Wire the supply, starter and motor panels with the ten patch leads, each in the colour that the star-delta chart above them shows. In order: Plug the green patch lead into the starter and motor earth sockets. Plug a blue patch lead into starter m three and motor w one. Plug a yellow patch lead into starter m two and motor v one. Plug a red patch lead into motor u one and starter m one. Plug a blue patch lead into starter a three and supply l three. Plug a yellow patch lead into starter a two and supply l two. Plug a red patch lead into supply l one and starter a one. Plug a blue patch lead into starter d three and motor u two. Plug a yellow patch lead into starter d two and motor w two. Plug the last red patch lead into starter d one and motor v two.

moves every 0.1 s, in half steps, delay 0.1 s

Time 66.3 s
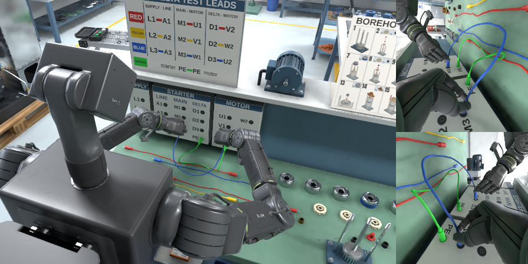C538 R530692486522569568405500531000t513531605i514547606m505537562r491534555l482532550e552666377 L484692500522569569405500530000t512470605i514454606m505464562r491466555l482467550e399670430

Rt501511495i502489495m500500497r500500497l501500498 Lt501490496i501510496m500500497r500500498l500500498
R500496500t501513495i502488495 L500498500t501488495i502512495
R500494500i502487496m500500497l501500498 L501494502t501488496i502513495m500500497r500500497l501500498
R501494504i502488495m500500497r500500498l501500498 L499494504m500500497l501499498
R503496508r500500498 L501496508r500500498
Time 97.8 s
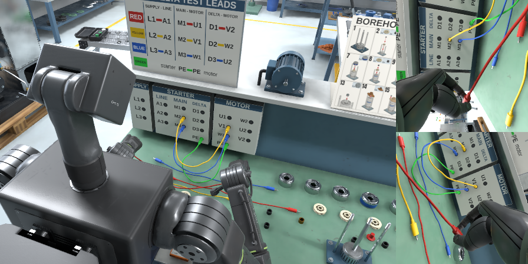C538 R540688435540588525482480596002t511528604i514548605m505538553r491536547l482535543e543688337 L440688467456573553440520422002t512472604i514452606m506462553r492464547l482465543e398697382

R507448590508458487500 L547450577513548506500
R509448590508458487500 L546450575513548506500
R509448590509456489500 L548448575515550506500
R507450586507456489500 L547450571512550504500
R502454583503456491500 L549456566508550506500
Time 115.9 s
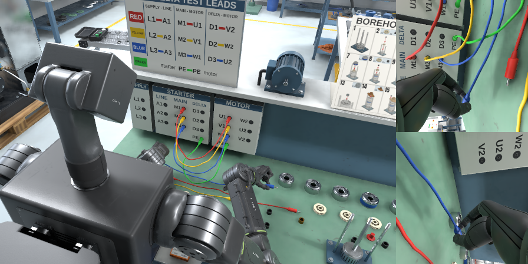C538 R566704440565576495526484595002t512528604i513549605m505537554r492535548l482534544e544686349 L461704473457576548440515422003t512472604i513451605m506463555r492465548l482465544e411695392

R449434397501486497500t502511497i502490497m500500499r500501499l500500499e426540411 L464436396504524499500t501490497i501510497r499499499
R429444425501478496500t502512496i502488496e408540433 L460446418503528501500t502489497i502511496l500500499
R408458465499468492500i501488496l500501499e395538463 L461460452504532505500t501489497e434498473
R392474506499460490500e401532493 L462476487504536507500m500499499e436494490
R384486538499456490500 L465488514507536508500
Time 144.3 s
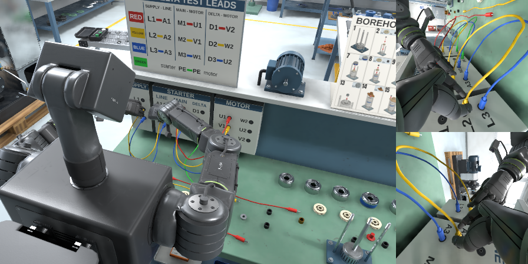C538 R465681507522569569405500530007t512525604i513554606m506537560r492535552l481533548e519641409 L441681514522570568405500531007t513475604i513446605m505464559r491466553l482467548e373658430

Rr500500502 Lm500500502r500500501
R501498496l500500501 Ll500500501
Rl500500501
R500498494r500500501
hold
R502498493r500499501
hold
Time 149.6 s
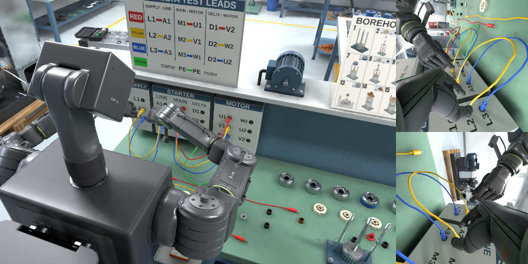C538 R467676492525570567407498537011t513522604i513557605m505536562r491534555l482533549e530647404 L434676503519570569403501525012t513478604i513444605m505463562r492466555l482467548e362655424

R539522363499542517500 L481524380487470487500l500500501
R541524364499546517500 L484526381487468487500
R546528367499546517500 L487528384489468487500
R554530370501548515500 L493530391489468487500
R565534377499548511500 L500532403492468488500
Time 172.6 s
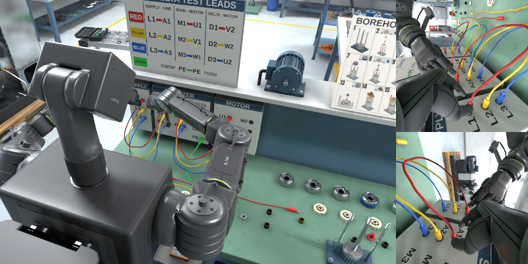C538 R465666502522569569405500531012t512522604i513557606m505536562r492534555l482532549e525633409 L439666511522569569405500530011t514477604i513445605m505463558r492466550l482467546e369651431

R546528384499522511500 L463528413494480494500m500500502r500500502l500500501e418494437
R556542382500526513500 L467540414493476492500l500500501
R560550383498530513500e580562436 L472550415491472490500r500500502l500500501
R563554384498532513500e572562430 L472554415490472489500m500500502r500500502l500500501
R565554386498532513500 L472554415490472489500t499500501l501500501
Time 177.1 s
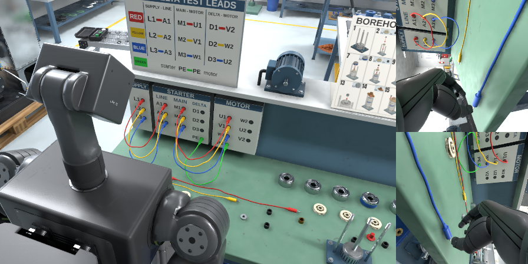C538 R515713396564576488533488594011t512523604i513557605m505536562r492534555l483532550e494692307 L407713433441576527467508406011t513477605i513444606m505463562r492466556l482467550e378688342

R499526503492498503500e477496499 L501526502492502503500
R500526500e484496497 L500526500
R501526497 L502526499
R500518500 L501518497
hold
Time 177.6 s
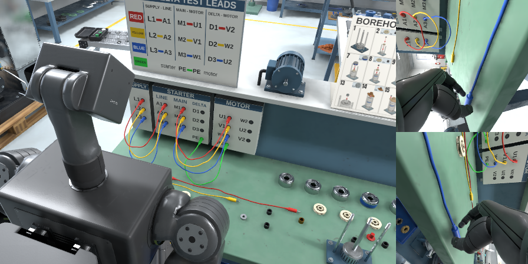C538 R514718396563576484532493594011t512523604i513557605m505536562r492534555l483532550e490691307 L407718434440576525465503406011t513477605i513444606m505463562r492466556l482467550e380689342

Rt501499501
Rt502501501i500497500 Lt502496500i500504500
Rt502503501i500495500 Lt502494500i501506500
Rt502504500i500494500 Li501507500
Rt502505500i500494500 Lt502493500i501508500
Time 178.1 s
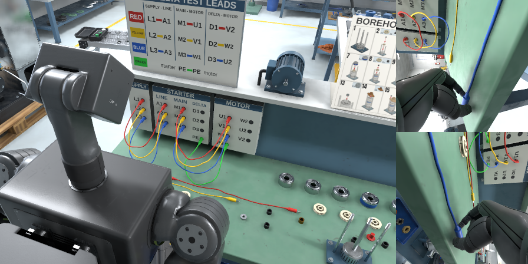C538 R514719396563576484532493594008t510524604i513555606m505536562r492534555l483532550e490691307 L408719433440576525465503406007t511475605i513446606m505463562r492466556l482467550e380688342

Rt503506500i501494500 Lt501494499i501509499
R502502499i501493500 Lt501498499i501507498
Ri501493499 Lt502494498i502510497r500500499
Rt502505498i501492497 Lt502489496i502514495m500500497r500500497l500500498
Rt503509497i502488495m501500498r500500498l500501499 L500504500t502487496i502515495l501500498
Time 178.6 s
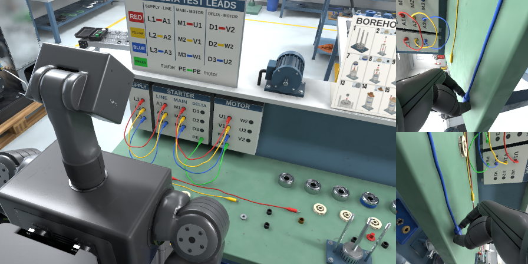C538 R514719396563576484532493594002t510528605i513550607m505536562r492534555l483532550e490691307 L408719434440576525465504406003t511471605i513449607m505463562r492466556l482467550e380688342

Rt503512496i502486495m501500497l500500498 Li503515495
Ri502487495r500500497 Lm500500497r500500498l501499498
Rt503512496m500500497l501500498 Lr500500498l500500498
Rm500500497r500500498l501500498 Lm500500497r500500498l500500498
hold
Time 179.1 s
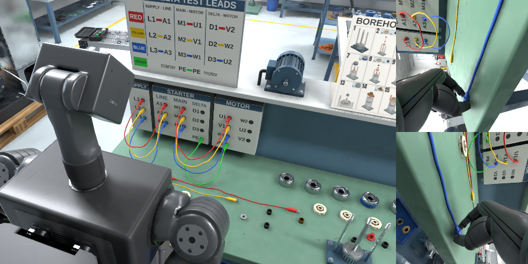C538 R514719396563576484532493594001t511529604i513549606m506536559r492534553l482532547e490691307 L407718434440576525465504406001t512470604i513449607m505463558r492466552l483466547e380689342

Rm500500497r500500498l500500498 Lm500500497r500500498l500500498
hold
Rm500500497r500500498l500500498
R501492504502500499500 L503492501501500497500m500499498r500499498l500499499
R501472510506500498500m500501498r499501498l500501499 L507472508505500496500
R506448523511494496500t502510497i502489496e494502508 L522452516509506497500
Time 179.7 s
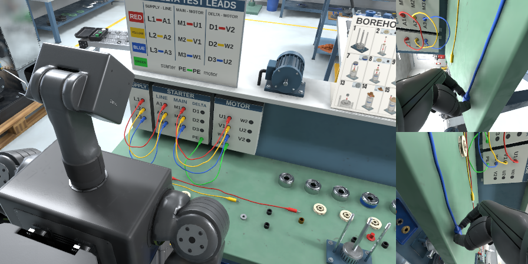C538 R514718396563576485532492594001t511529604i513549606m506537554r492534549l483533544e490691307 L408718434441576526465505406001t512470604i514450607m506462553r492466548l482466544e380689342

R512432536513484494500t501506499i501492498e502506514 L545438523512516498500t502492497i501511496r499499499l500499499
R519428546511472490500t501505499i501493498m500500501r500501500l500501500 L570438527513528500500t502495498i500508497m500500501r499499500
R526434553507462489500t501507498m500500502l500501501 L590444529511536503500t502494498m500501502r500500501l500500501
R529440556506456487500t501509498i501492498 L600452530510542505500t502492498m500501503r500500502
R531444557504454488500t502510497i502491497 L605458531510544505500t502490498i501508498
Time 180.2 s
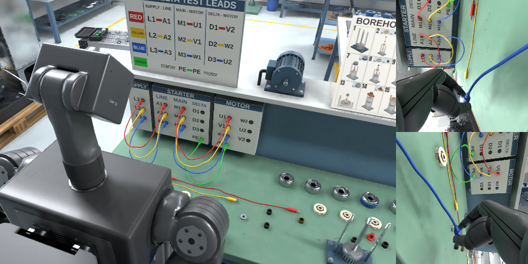C538 R517705405568573500516485598002t511528605i513549606m506537554r492535549l482534544e493693310 L420706439446574540451512413003t512472605i514451606m506463554r492465548l482465544e382691347

R531444557504454488500t502511497i502490496m500500499l500500499 L605460531508546506500t501489497i501509497m500500501
R531444555504454488500i502488496r500501499 L605460531508548506500t501488497i501511497m500499499r500499499
R533444554504452488500t502512496i501487495e594504536 L604460529508548506500i502513495m500500498r500499498l500500499
R533444554504452488500m500500499r500501499l500501499e603498538 L604460529508548506500t502487496i502514495m500500498
R533444556504452488500 L604460529508548506500m500500498
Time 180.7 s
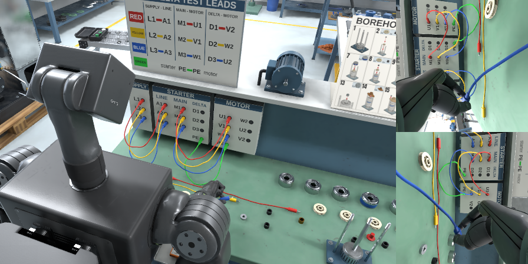C538 R524694418570567525482482597002t511528604i513549606m506537554r492536548l482534543e510695316 L442698446459569560426513434002t512471605i513451606m506463554r492464548l481465544e387696361

R533444556504452488500i502488496r500500499 L605460531508548506500
R533444556504452488500 L605460531508548504500
R533446556504452488500 L603460531508546504500
R533446556504452488500 L603458531508548504500
R533444554504454488500 L603458531508548506500
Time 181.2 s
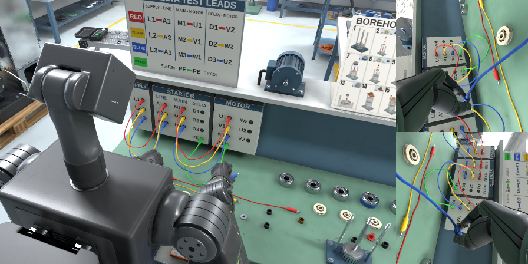C538 R531682431563560550449483584002t511528604i513549606m506538553r492536547l482535543e534691326 L464690453478564574408513462002t512471605i513451606m506462553r492464547l481465543e393697379

R533446556503452489500 L602460534508548506500
R535448560501452489500 L600464536506548504500
R535460568496454493500 L593472547502546506500
R538474578491456497500 L585484560496546506500
R539490586483458499500 L571498574488542508500
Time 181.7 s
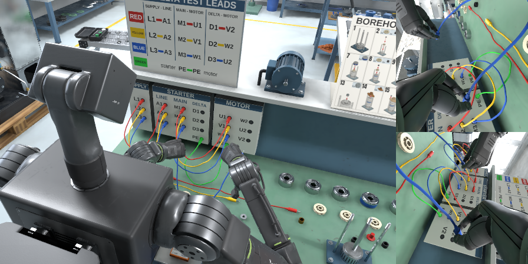C538 R536673443549555567425488565002t511528604i513549606m506538553r492536547l482535543e559676335 L484683460499560580401509492002t512471605i513451606m506462553r492464547l481465543e401692399

R541506592475462502500 L555512585482540508500
R540518594472466503500e517450602 L543522593478536509500
R538524595470468504500 L536528596476532510500
R530526589470470504500 L530526589478528509500
R524524578474474504500 L524522578482524508500
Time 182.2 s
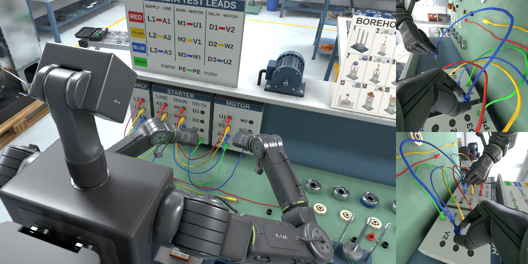C538 R545676464529568567409497542002t511528604i513549606m506538553r492536547l482535543e567662353 L498687479515570570402501520002t512471605i513451606m506462553r492464547l481465543e407680419

R517518564480480502500 L518516566485518505500
R512514549488486502500 L513512553491512503500
R509508541 L512508542
R508506535 L510506537498504501500
R505504528497500499500t502511497i502489496 L507504527
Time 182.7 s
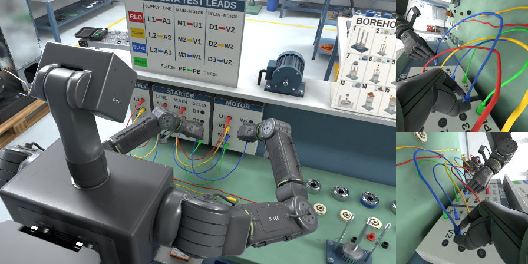C538 R549679476520576562405500531002t511528604i513549606m506538553r492536547l482535543e562659370 L503691491520576562405500531002t512471605i513451606m506462553r492464547l481465543e414670429

R501502516t502512496i502488495 L503502516t501488496i502510497r500500499l500499499
R500500506t502509498i501491497 Lt501489496i502509497
Rt502506498i501494498m500500501r500500501l501499501 L498498501t501493498i501506498m500500501r500500501l501500500
Rm500500502r500499502 Lt501493498m500500502r500501502l501501502
Rl501499502 Lm500500503
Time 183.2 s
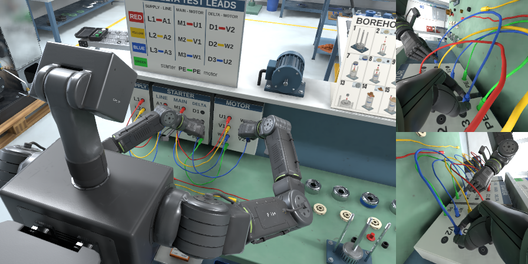C538 R550680479520577561405500531002t511528604i513549606m506538554r492536548l482535543e560658374 L504691494520576561405500531002t512471605i513450606m506462553r492464547l482465543e417667430

Rm500500502r500499502 Lr500501502
hold
L497498497
R495496497
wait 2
L497498497
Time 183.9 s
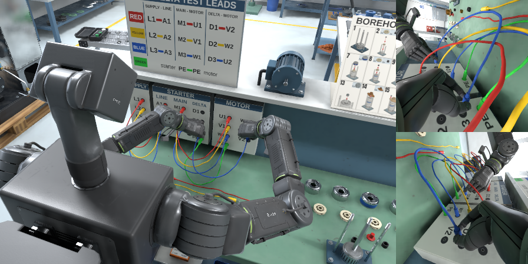C538 R550680479520577561405500531002t511528604i513549606m506538556r492535550l482534545e560658374 L504691494520576561405500531002t512471605i513450606m506462556r492465550l482466545e417668430

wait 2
R497498503498504501500 L496498501498498501500
R498498507494506502500 L497498505
R499498509494506502500 L499496509
R499498511 L499498511499498498500
R499498511 L501498510
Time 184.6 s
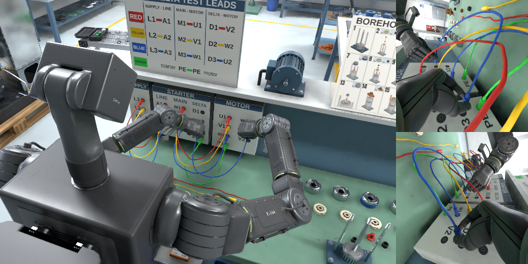C538 R550680480521578559406500533002t511528604i513549606m506538556r492535550l482534545e560657376 L504691495519577561405500530002t512471605i513450606m506462556r492465550l482466545e417667431

R501498508 L501498508
R499498504
L499496503
hold
hold
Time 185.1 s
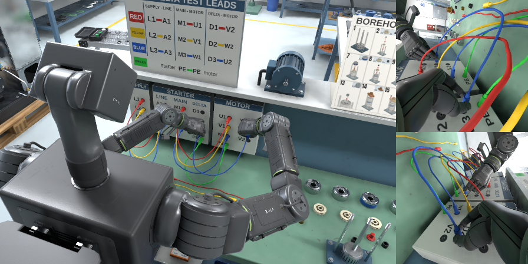C538 R550680482521579558406500534002t511528604i513549606m506538556r492535550l482534545e559656378 L504691497519577561405500530002t512471605i513450606m506462556r492465550l482466545e418666431

hold
L497500499
Rt500508498i501492498 Lt500491497i501509497m500501501l500500501
Rt500510497i501491497r500500499 L497500499504500499500t500489497i501510497m500501500
R500498500502498499500m500500499r500501499l500500499 L497500499506500498500m500500499r500499499l500500499
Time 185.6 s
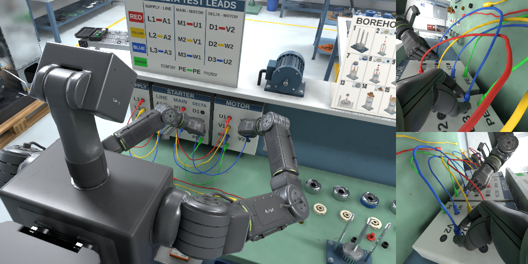C538 R550680482521579558406500534002t511528604i513549606m506538556r492535550l482534545e559656378 L504691497519577561405500530002t512471605i513450606m506463556r492465550l482466545e418666431

R501498502m500500498r500501498 L498500501506498498500i502510497r500499498
R502498506 L501500504m500499498
R501498508t502511497i502490497l500501499 L503500508
R501500510t502512496i502489496m500500499 L501500510t501489496i501512496
Rt501514496i502487495r499501499 Lt501487496i502514496m500500499r500500499l500499499
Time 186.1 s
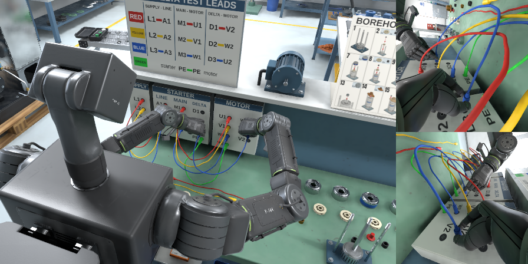C538 R551680482521578559406500533002t511528604i513548606m506538554r492536548l482534544e558656379 L504691497520575563404500529002t512470605i514450606m506462554r492464548l482466544e418666431

Rt501516495i502485494 Lt500486495i502515495
Rt501517494i503483493m500500499 Lt501484494i503517494
Rt502519493i503482492 Lt501482493i502518493m500500499
Lt502480492i503520492
hold
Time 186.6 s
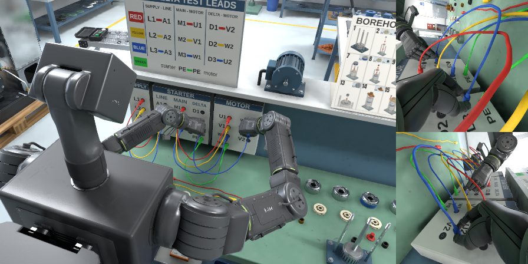C538 R551680483521578559406500533001t511529604i519548606m506538553r491536547l482535543e558656379 L505691498519575563404500529001t512470605i513450606m506462553r492464547l481465543e419666431

hold
Lt501481492
Rt504517494i496483492
hold
Rt505518494i498482492
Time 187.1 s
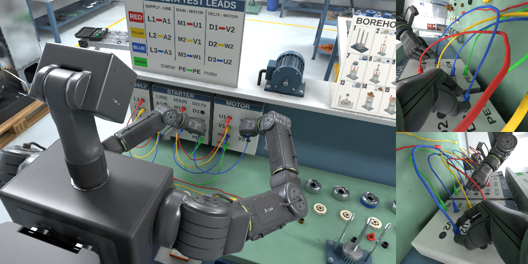C538 R551680483521578559406500534000t511530604i519548606m506538553r491536547l482535543e558656379 L505691498519575563404500529001t512470604i513450606m506462553r492464547l481465543e419666431

Ri504483493
hold
hold
hold
Rt502511497i501490497 Lt501489496i502512496
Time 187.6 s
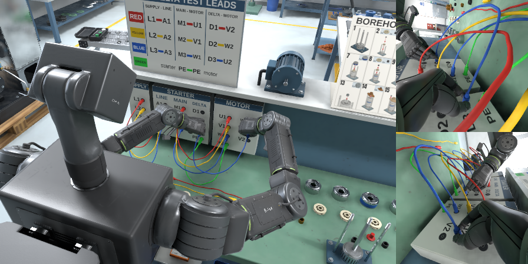C538 R551680483521578559406500533001t512528605i514548605m506538553r491536547l482535543e558656379 L504691498519575563404500529001t511470604i513450606m506462553r492464547l481465543e419666431

R497498499t500501500i500499500 L499498496t500499500i500501500
Rt500499500i500501500 Lt500501500i500499500
Rt500498500i500501500 Lt500501500i499498500
R496500493504498499500t500498499i500502499 L496500493504502499500t500501500i500498500
R496502487509498497500t500498499i499502499 L494500487506502498500t500502500i500498500
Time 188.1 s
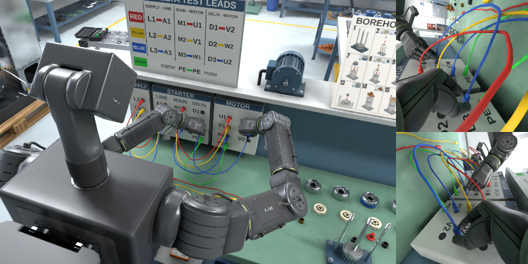C538 R551680483521578559406500533005t512526605i513550606m506538553r491536547l482535543e558656379 L505691498520575563404500529004t511472605i513448607m506462553r492464547l481465543e419666431

R493502479515498495500t500498500i499503500 L492502482509502497500t500504499i500497499
R492502477517498494500t500499500m500500502r500500501l500500501 L492500477509502497500t500503499i499497499m500500501r500500501l500501501
R492502477515496495500m500499504r500499503l500499503 L493502479509502497500t501501500i500499499m500500502r500501504l500500502
R494500481514496498500t501501500r500498505 L494500483508502497500m500501506r500501503l500501503
Rm499499506r500499503l501498504 L494502489i500501500m500501504r500501506l501502503
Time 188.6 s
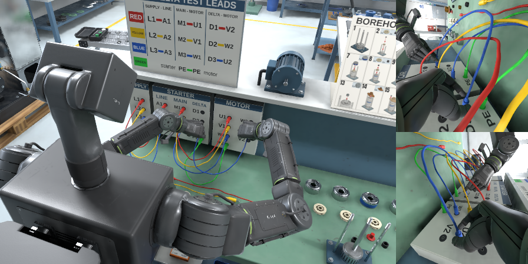C538 R550680480522571567405500531008t512524604i513553606m506537555r491536549l482535545e560659373 L504692495522571567405500530009t512475604i513445606m506462554r492465550l481465544e415669429

Rm499500504l500500502 Li500501500m499501506r500501504l501502504
R497500497502500499500r500500502l500500501 Lm499500504r500501504
Rm500500502l500500501 Li500501500m500500504r500500502l500500502
Rm500500502 Lm500500502l500500502
Rr500500502l500500501
Rt500505500i501493500m500500502r500499502l501499502 Lt500495500i500506500m500500501
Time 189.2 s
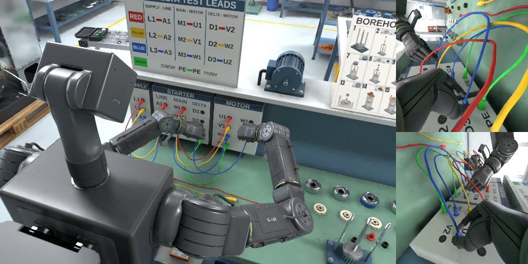C538 R550681479522569569405499531007t513525604i513553606m505536560r491535553l481534548e561661371 L503692494522570568405500531007t512475604i513446606m505464561r492466555l482467549e414671428

R499496498499500498500 L500498500
Rt500505500i501492500 L500496500502500499500t500495500i500506500
Rt500505500i501493499 Lt501495500i501507500
Rt500505500i501496499 L497498499t500495500i501506499
Rt500503499i501494498 Lt501497499i501505498
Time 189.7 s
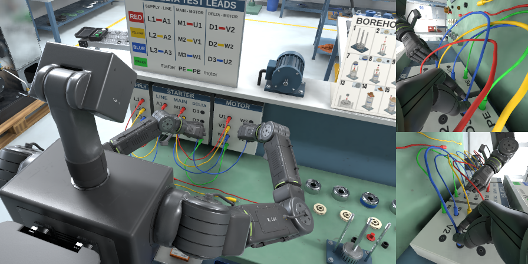C538 R550680479522569569405500531000t513530605i514546606m505536563r491534555l482532550e561661371 L504692494523569569405500531000t513470605i513453606m505464562r492466555l482467550e414671428

Rt501508497i502491497m500500498r500500499l500501499 Lt501492497i502508497m500500498r500500498l500500498
R498500501t501515495i502484494m500500497r500500497l501500498 Lt501489495i502510495m500500497l501500498
R499498503t501516495i502485494 L500498500r500500497
R499498504m500500497l501500498 L501496504t501489496i501512496m500500497l501499498
R501498508m500500497r500500498l501500498 L501496508t500493498i500508498m500500497r500500498l500500498
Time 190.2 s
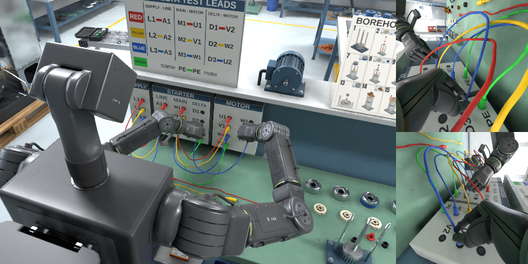C538 R550680479522569569405500531000t513530605i518543606m505536560r491534553l483533548e561660371 L504692495523569569405500531000t513469604i514454605m505464560r492466553l483467548e414671428

R502498514r500500498 L501498515t500495499i501506499r500500498l500500498
R504500520m500500497r500500498l500500498 L502500518t500493498i501508497m500500497r500500498l500500498
R506502523 L504502524t500491498i501509497r500500498
R508504523m500500497r500500498l500500498 L502504525t499490497i501509496m500500498r500500498l500499498
R507504521 Lt499488496i502510496m500499498
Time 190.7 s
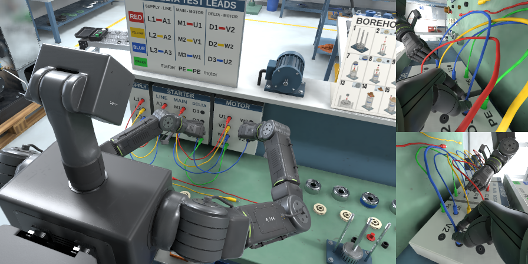C538 R550680480522569568405500531000t515530605i517544606m505536556r492534551l482533546e559660373 L504691495523569568405500531000t515470605i514455605m505463556r492466550l482467545e416669429

Lt499487495i502511495r500499498
Rm500501499r500501498l500501499 Lt499486495i502512495m500499498l500499499
hold
Lr499499499l500499499
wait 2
R502502520
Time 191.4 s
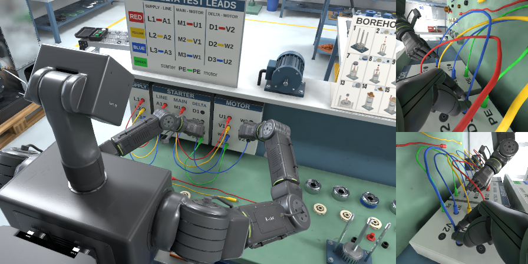C538 R551680480522570568405500531000t516530605i517544606m505537553r492534548l482534544e559660374 L504691496523569569405500531000t514470605i514455605m505462553r491465547l482465543e417668429

R501500521 L501504515
R499500522
R499500522
hold
hold
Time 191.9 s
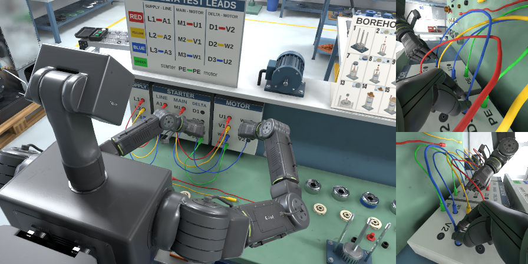C538 R550680482522570568405500531000t516530605i517544606m505537553r492534548l482534544e559659375 L504691496523569568405500531000t515470605i514455605m505462553r491465547l482465543e417668429

hold
hold
R499500509 L497502509
R497500505 L497502505
R496500501 L496500501
R495498497m500501499r500501499 L495500497r500499500
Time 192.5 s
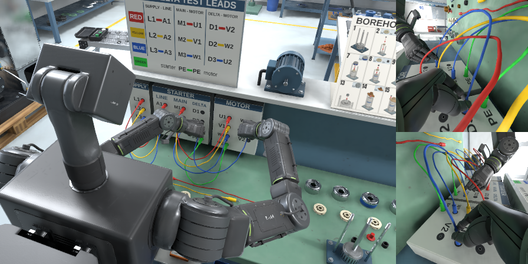C538 R550680482522570568405500531000t516530605i517544606m505537553r492534548l482534544e559660375 L504691496523569568405500531000t514470605i514455605m505462553r491465547l482465543e417669429

Rt498509497i498490496m500500501r500500501l500500501 Lt499492497i501506497m500500502r500500501l500500501
R496496499500500500500t498500499i497501499m500500505r500499503l501499502 L496498499t499501499i500497499m500503504r500501503l501502505
Rt498493499i497511499m500499509r500499507l500499504 Lt499507500i499490500m500501508r500501505l500502504
R496494501t498493499i498514499 L496496499t499508500i499489500r500501504l501502505
R496486493t498493499i498513499 L495488491t499508501i499490501l500501503
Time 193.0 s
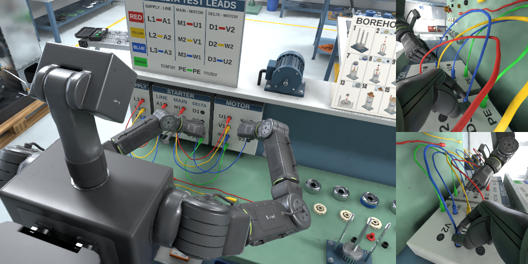C538 R550680482523570568405500531003t514527604i514549605m505537560r492534552l482533547e560660374 L504691496523569569405500531003t513473604i513449605m506464559r491465551l482467547e416669429

R494478481i499506500r500500502l500500501 L490478482t500504500i500496500m500500502r500500502
R493472460t500499500i500500501m500500501l501500501 L480472465t500501500l500500501
R493472441501502502500l501500501 L469470449500498500500i500501500r500500502l500500501
R487472416501508504500i500498500l500500501 L457474426497492499500
R480476395501516508500l500500501 L450476405494482496500
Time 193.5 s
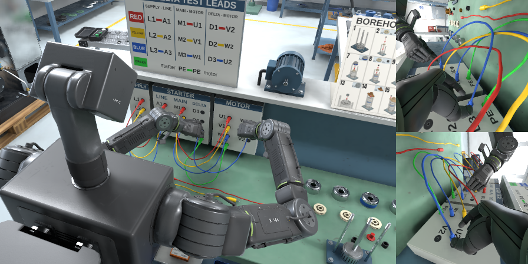C538 R549676475523569568405500532012t513522604i513557606m505537562r492534555l482533549e562660369 L501687491522569569405500530012t513478604i513443605m506464562r491466554l482467550e411671428

R469478382498528513500l500500501 L447480389491472490500r500500501e452562438
R461482376497536516500 L446482381489464487500e464568421
R457484375497540518500l500500501 L446484381489458485500
R457490382500542519500 L444486388489454485500
R459498396501544516500 L437494405491454486500
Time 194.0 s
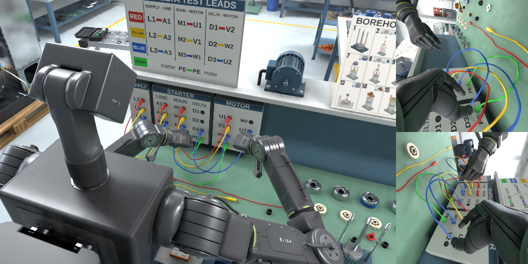C538 R543672451531572562415492552011t513522604i513556605m505537563r492534555l482533550e570660347 L490684468513572568401509509012t513478604i513444605m506464562r491466555l482468550e402683415

R460508412501546515500 L429500425492452488500
R467520433502546512500 L418510449495452491500
R472530452501548510500 L408518471496452493500
R478542471502548506500 L398528498498450494500
R483550487503550503500 L391534515501450496500
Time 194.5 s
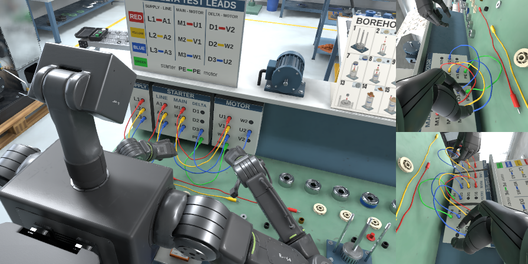C538 R537675436541575552434485574011t513522604i513556605m505537563r492534555l482533550e567666334 L476684456498575566403516480012t513478604i513444605m506464562r491466555l482467550e396692398

R486556496503550501500 L389538526501450497500
R487560500503550501500 L386538531502452499500
R487560500503550501500 L387538533502450499500
R485560501504550501500 L387538533502450499500
R485562501504550499500 L385540534502450499500
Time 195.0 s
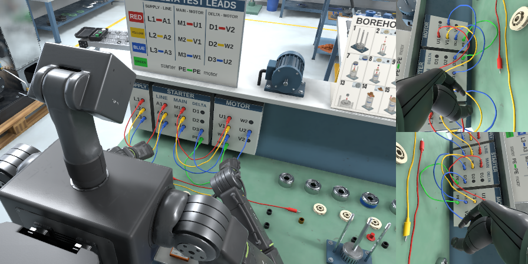C538 R535688434555575535466482592011t513522604i513556605m505537563r492534555l482533550e552681335 L451693462476575562418519445012t513478604i513444605m506464562r491466555l482467550e387694386

R486560502504548499500e390560511 L387540533502452499500
R489560504502548499500e377558511 L391540534502452499500
R489560504498548501500e370552516 L403542532500452500500
R492560507494546500500e374540527 L430546530495452504500
R495558510490546501500e390526538 L459550524492454507500
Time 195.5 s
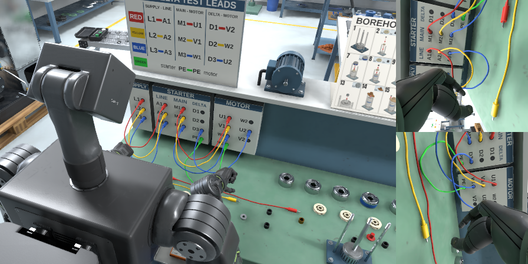C538 R533700435564575516499480598011t513522604i513556605m505537563r492534555l482533550e530694337 L429701469458575550441520421012t513478604i513444605m506464562r491466555l482467550e383695378

R500556513485542501500e401516545 L485550520488456508500
R501550515484538501500e409508549 L501548515488460508500
R500542513486532502500e421504543 L506540511487468506500
R499530509490524501500e438500535 L504530507491476505500
R497518503 L503516503
